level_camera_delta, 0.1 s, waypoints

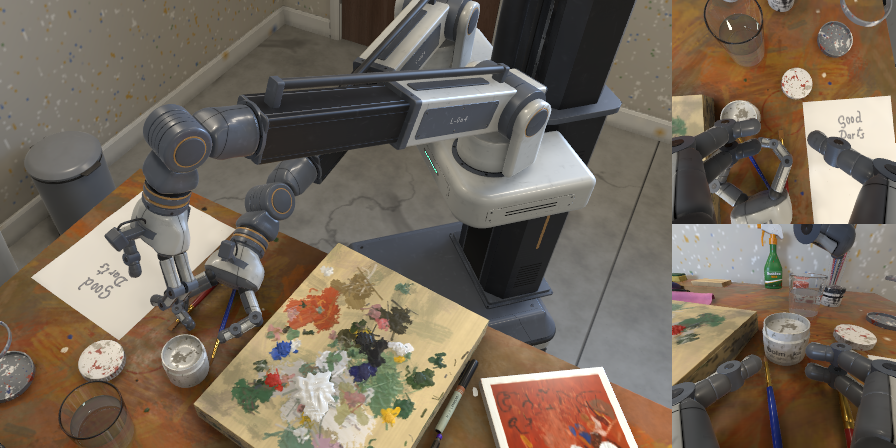R -207 806 510, -37 26 -89, -93 -10 36, 42, tips 0 -31 131, 12 29 131, -12 28 131. L -271 709 524, -31 92 -24, -74 -7 67, 45, tips 0 32 132, 12 -31 132, -12 -30 132. Camera 836, 0 74 67, 100 1 0

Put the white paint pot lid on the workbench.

R500500500500500501493t500503499i500494499m500494499 L505500501503494497487t500497498i500511499m500511499
